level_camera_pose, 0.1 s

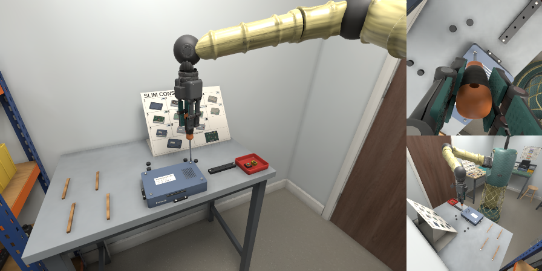R -48 250 619, -1 100 0, 74 1 -67, 30. Base. Camera 472, 0 44 90, 100 -1 0
R488563405499600500574501433030 B500500500

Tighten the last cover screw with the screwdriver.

R488561405499600500584501446022
